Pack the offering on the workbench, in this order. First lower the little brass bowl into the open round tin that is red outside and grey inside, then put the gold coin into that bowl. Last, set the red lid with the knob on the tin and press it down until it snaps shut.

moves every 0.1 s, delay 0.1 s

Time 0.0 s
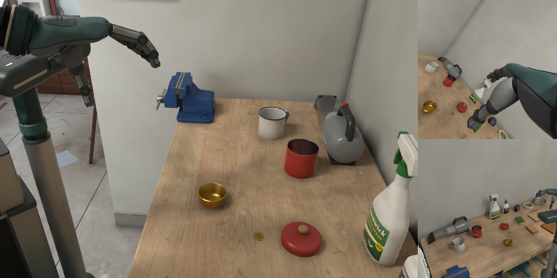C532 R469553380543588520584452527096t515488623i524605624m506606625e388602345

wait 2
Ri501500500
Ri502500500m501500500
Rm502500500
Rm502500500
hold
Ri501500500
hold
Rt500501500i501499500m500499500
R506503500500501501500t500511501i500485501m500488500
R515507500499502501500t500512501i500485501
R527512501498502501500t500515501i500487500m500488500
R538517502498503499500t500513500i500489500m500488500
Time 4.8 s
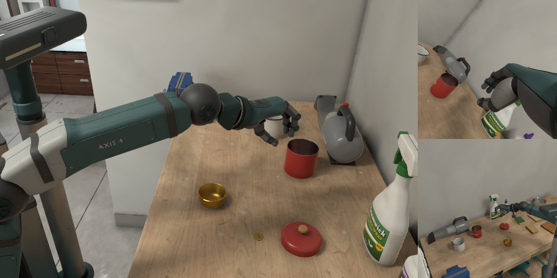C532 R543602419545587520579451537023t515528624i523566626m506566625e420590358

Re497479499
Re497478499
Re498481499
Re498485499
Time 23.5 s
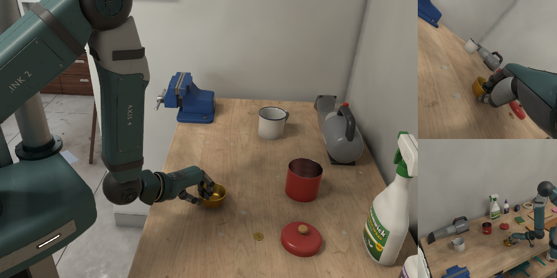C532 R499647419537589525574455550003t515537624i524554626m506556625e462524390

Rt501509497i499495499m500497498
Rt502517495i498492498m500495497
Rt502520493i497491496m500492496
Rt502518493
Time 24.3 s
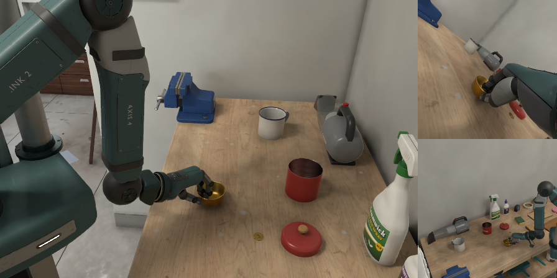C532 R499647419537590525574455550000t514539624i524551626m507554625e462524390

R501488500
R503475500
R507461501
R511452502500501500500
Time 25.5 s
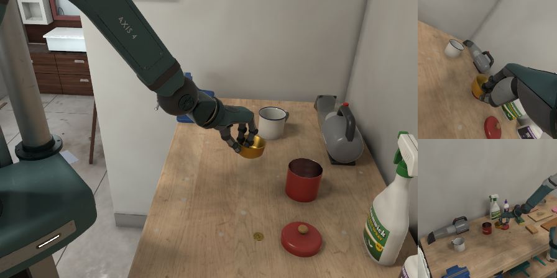C532 R524612424519598511585478549000t515538624i525551626m507554625e442500373

R547498509491502516500
R547498510491502516500
R547498510492502515500t505518493m498491495
R545499509492502515500
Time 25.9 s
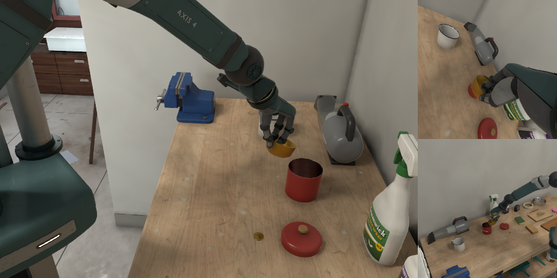C532 R544612428493600497588507546000t515538624i525551626m507554625e456512378

R536503507493502514500
R526508506494501513500
R515509503495501509500
R506508501497500506500
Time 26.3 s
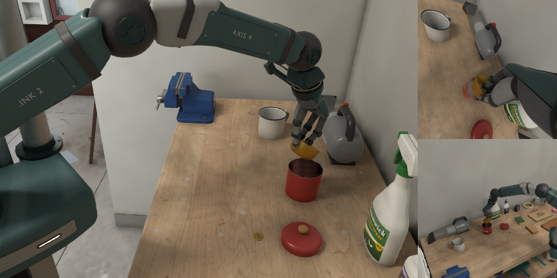C532 R559614431471595486585532542000t515538624i525551626m506554625e473536385

R501504500
R500502500500500501500
R500501500
R500500500500500500500
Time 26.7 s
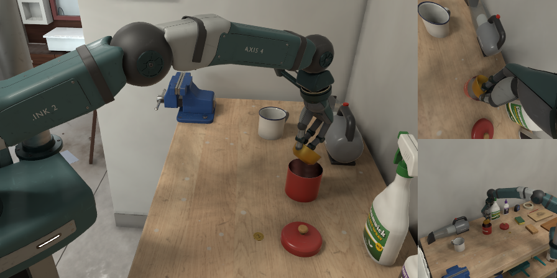C532 R560616431465592483583539541000t515538624i525551626m506554625e477546386

hold
hold
hold
hold
R500506498499500501500
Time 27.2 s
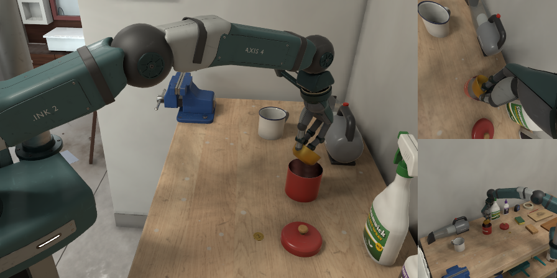C532 R560617431465592483583539541000t515538624i525551626m506554625e477546386

R500513497499501502500
R500517498499501502500
R500517499
R500517499
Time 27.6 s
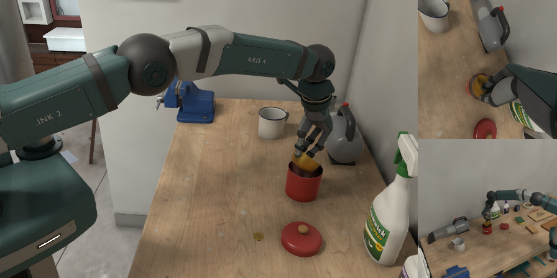C532 R560622431463591482582541539000t515538624i525551626m506554625e478549387

R501517500
R502516501
R502515502
R502513501
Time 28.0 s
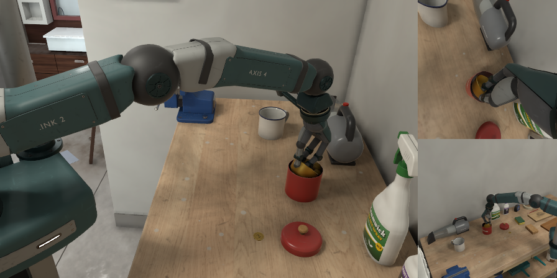C532 R560630431463591482582542539000t515538624i525551626m506554625e479554387

R501512500
R501511500
R500511500
R500511500
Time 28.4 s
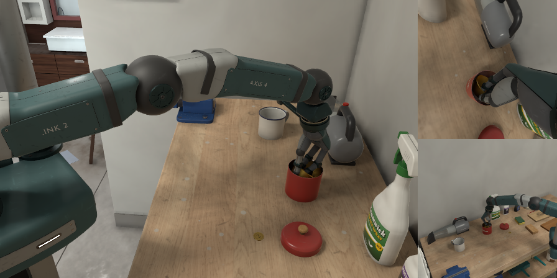C532 R561635431463591482582542539000t515538624i525551626m506554625e480559387

R500511500
hold
R500502500t505519492m499492496
hold
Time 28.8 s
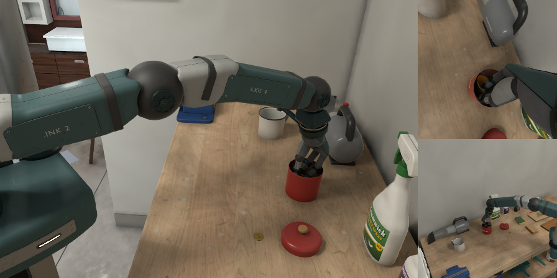C532 R561639431463591482582541540000t515538624i525551626m506554625e480561388

hold
R500499500t504514495i497493497m500494497
R500497501t501505499i499498499m500498499
R500493502t500499500i500501500m500501500
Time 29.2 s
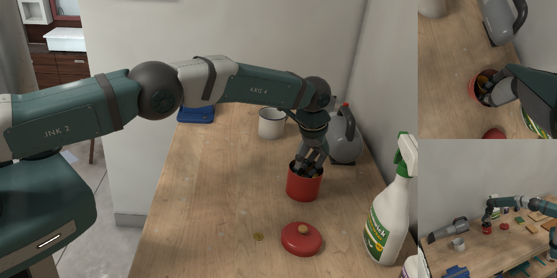C532 R561639431463591482582541540000t515538624i524551626m506554625e480561388

R500488502t500497500i501503500m500503500
R500481501501499498500t500495500i501506500m500505500
R500476500502499496500t500494500i501511500m500506500
R501474501503500493500t500496500i500510499
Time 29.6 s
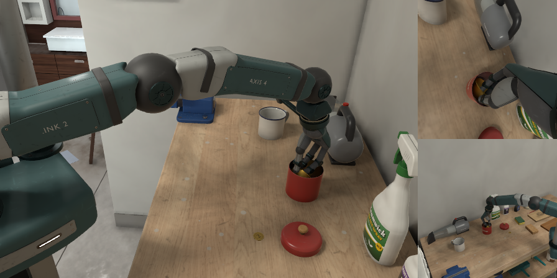C532 R561632432465592483583539541008t515534624i525556626m506558625e480558388

R502475502505500491500t500499500i499505500m500502500
R501481502504500491500t500501500i498500500
R499486500504500493500i499498500
R499492500502500496500
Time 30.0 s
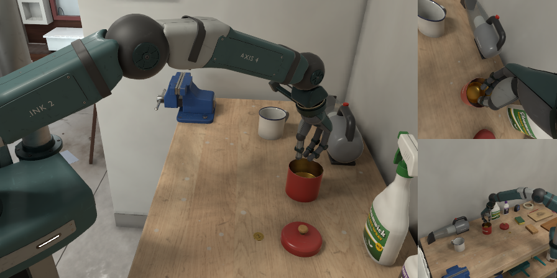C532 R562623433476596488587526543015t515532624i524562626m506561625e475542386

R500496500501500498500
R500499500
hold
hold
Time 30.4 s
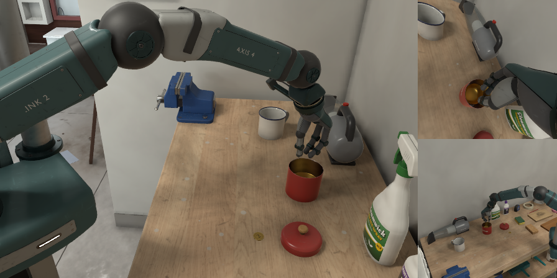C532 R562622433479597490587523543014t515532624i524561625m506561625e474537385

hold
R492499490501501497500t500493500i500507500m500507500
R483498479503502493500
R474496469505503489500
R468496462506503487500
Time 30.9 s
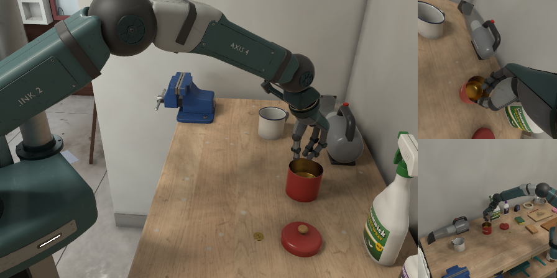C532 R560622430482598491588520542020t515530624i524564625m506564625e470529382

R465498459506504486500
R464500458506505486500
R465504459505505488500
R469510462503504490500
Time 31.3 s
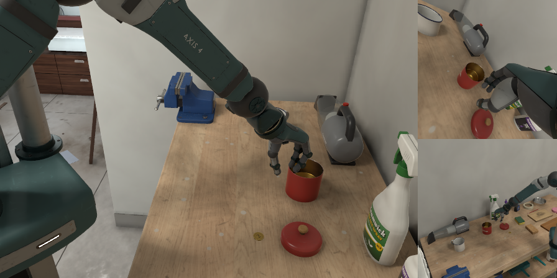C532 R545620412506600503593494537027t515526624i524568625m506568625e457510372

R476518470501503495500
R484524479500503500500
R491529486499502503500
R494532490498501505500
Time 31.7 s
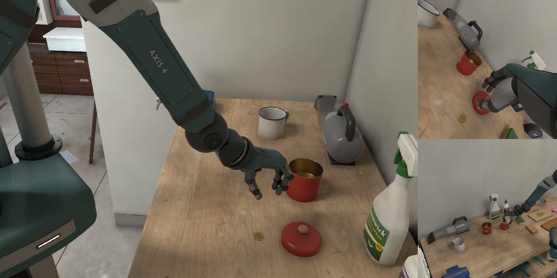C532 R535625400515599505593484532027t515526624i524568625m506568625e454507368

R495532492498501506500
R495530493498501506500
R496523495498501505500
R498515496499501503500
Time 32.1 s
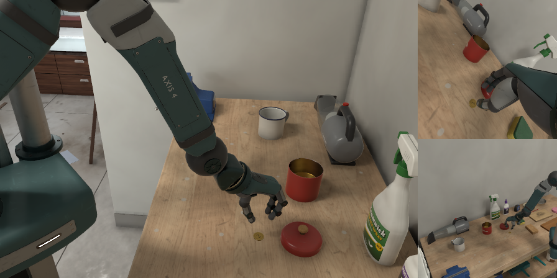C532 R532641395507600502595493530027t515526624i524568625m506568625e462513369

R499508497
R499504499500500501500
R499502500
hold
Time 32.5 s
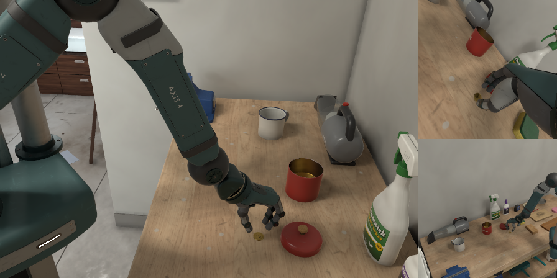C532 R531645394504600501595496530027t515526624i524568625m506568625e464516369

hold
hold
R502504500499500501500
R504509501499500502500
R504510501499500502500
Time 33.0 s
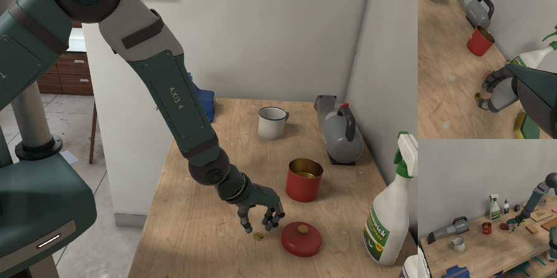C532 R531646394503600501595497530027t515526624i524568625m506568625e465516370

R502510501499500502500
R501509500
R501507500
R500504500
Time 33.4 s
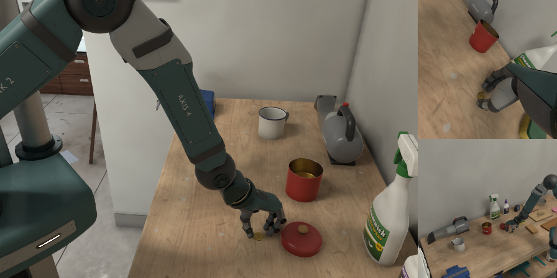C532 R533651395500600500595500530027t515526624i524568625m506568625e468520371

hold
Rt500506500i500495500m500495500
hold
hold
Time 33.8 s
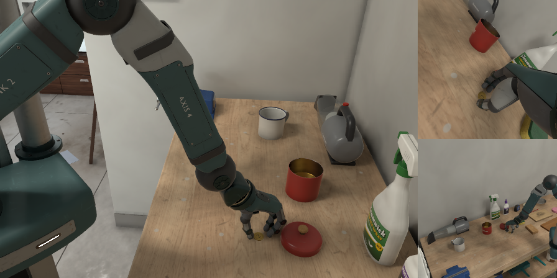C532 R533651395500600500595500530028t515525624i524568625m506568625e468520371

Rt501506500i500495500m500495500
Rt501507499i500495500m500495500
Rt501507499i500495500m500495500
Rt501508499i500495500m500495500
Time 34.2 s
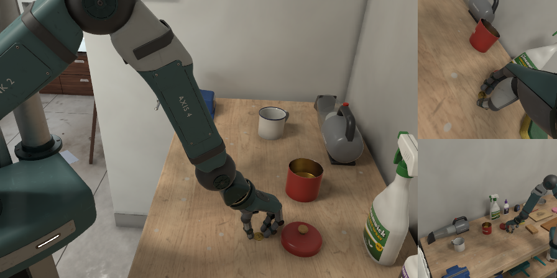C532 R532651395500600500595500530019t514527625i524561625m506561625e468520371

Ri500495500m500495500
Rt500507500i500495500m501500500
Rt500507500i500494500m500501500
Rt500507500
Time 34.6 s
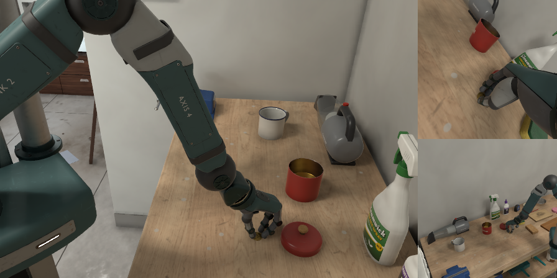C532 R532651395500600500595500530009t515532625i524555626m506556626e468520371

Rt500509499
Rt501505499m500499500
Rt501508498i499497499m500496499
Rt501511496i498495498m500494497
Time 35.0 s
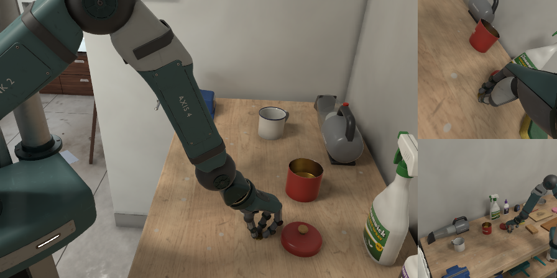C532 R532651395500600500595500530004t514536625i524551626m506559626e468520371

hold
hold
hold
R500499499
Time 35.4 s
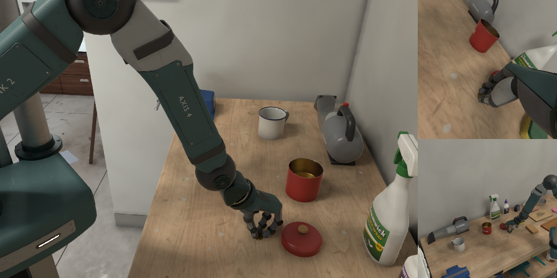C532 R533651395500600500595500530005t514535625i524551626m507558626e468520371

R500494499
R500489500
R499486500
R499485500
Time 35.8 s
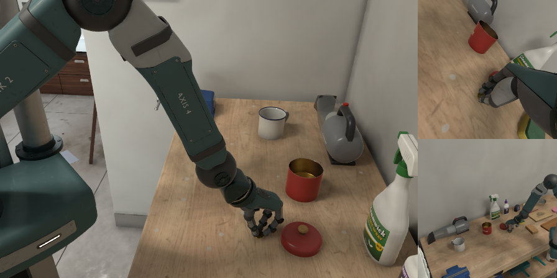C532 R533649395500600500595500530004t514535625i524551626m507558626e466518370

R500487500
R500492500
hold
hold
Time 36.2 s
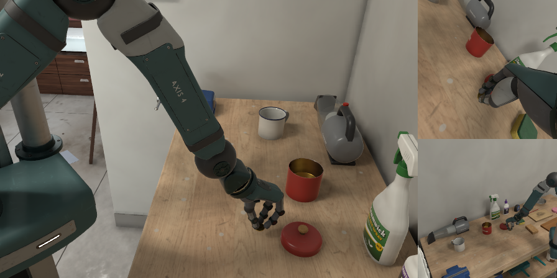C532 R533643395500600500595500530004t514535625i524551626m507558626e463515369

hold
R502487503501500499500
R505472507501499497500
R508460511502498494500
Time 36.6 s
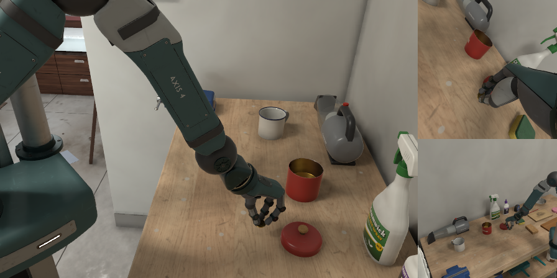C532 R533639396501600501595498530004t514535625i524551626m507558626e462514369

R511455515503498493500
R518462524503497490500
R525473534504495488500
R531487540504495490500
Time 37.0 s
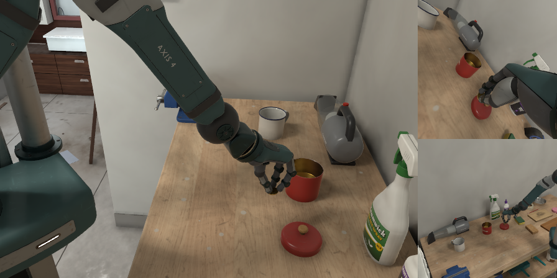C532 R540622404514599505593485534004t514535625i524551626m507558626e455507369

R533496543503495493500
R534500544500495500500
R534501543497496507500
R530505538495497511500
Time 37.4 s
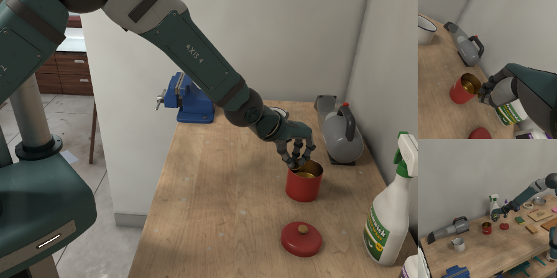C532 R553620421520598508589479540004t514535625i524551626m507558626e460514376

R525509531495497512500
R514512518496498509500
R504513506497500506500
R500509500499500503500
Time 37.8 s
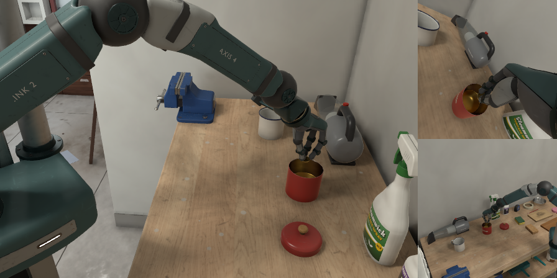C532 R564625433502600501590498544004t514535625i524551626m507558626e469528383

R500504500
R500502500500500500500
hold
hold
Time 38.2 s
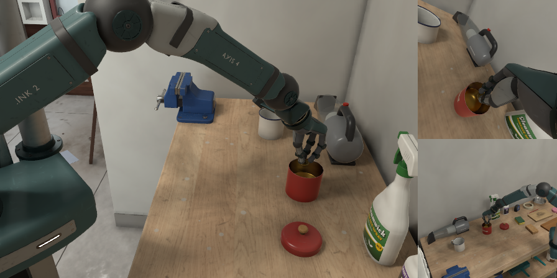C532 R563627434500600500590500544004t514535625i524551626m507558626e470530383

hold
R500509500
R499518500
R499522500
R500522500
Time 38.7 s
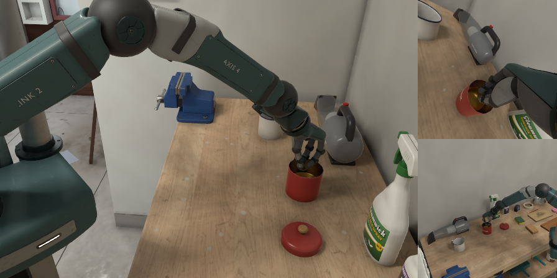C532 R563631434500600500590500544004t514535625i524551626m507558626e471532384

R500520499
R500517499
R500510500
Rt502511497
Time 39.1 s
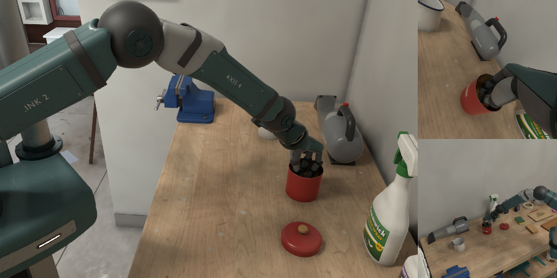C532 R563640433500600500590500544004t514535625i524551626m507558626e473537385

R499499500t502508498i499499499m500496498
R500497500t502502499i501506501m500500499
R500494500t501498499i501511501m500502499
R500489500t501497499i500511500
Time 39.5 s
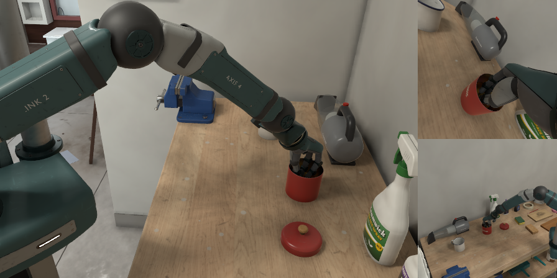C532 R563640433500600500590499544005t514535625i524553626m507559626e473537385

R499483500i499505499m500502500
R499477500
R500472499501500499500
R500470499501500497500
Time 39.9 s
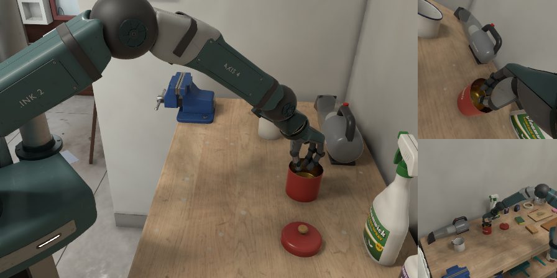C532 R563631434501600500590499544013t515533624i524561625m507561625e472533384

R499475499502500496500
R498483500502500495500
R499490500502500496500
R500495500
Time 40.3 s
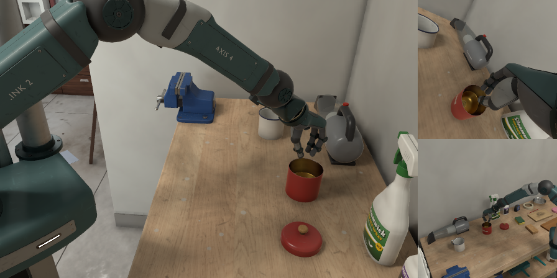C532 R563622433507600504589492544013t515533624i524561625m507561625e468526382

hold
hold
hold
R497499489501501497500t500493500i500507500m500507500
R494499476503503494500t500491500i500509500m500509500
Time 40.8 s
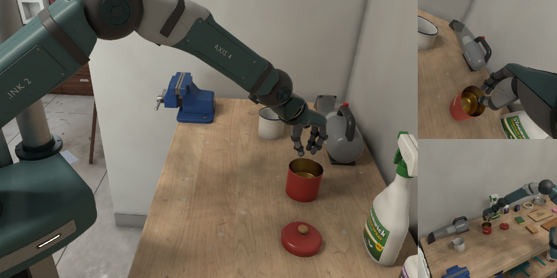C532 R563621433508600504589491544013t515533624i524561625m507561625e467525382

R492498464504505491500
R490499456504506490500
R490499452503507493500i500501500
R490500452501507498500
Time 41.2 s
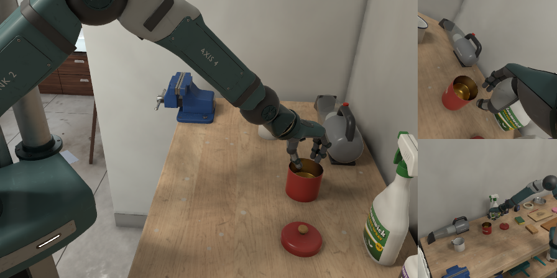C532 R560620419520598508590478537030t515524624i524570625m507570625e464517375

R492505455499507503500
R494511459498506506500
R496517469497505508500
R497523478497503508500
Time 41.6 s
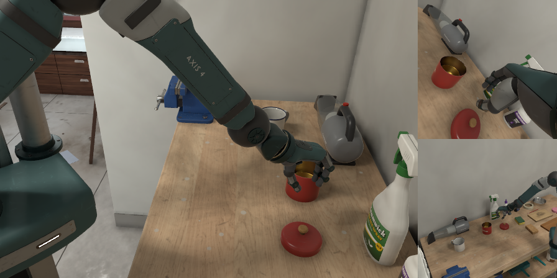C532 R557622402521598507593478528031t515524624i524570625m507570625e462513368

R499526484497502508500
R500526487498502508500
R500520492499502506500
R499513495499501504500
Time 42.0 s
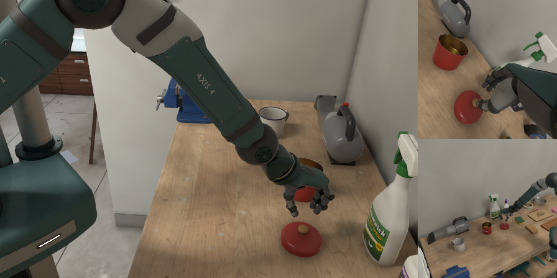C532 R555632393509600502596491525031t515524624i524570625m507570625e467518367

R500506496
R500503498
R500502499
hold
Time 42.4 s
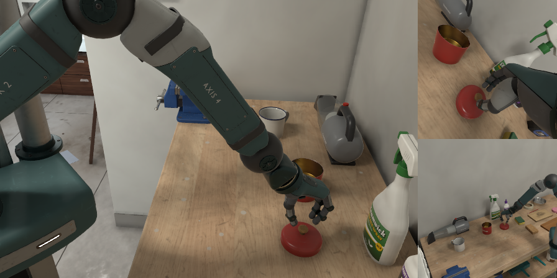C532 R555637391504600501597496523031t515524624i524570625m507570625e469520366

R500499500500500501500
R500499500
R500500500500500500500
R500501500
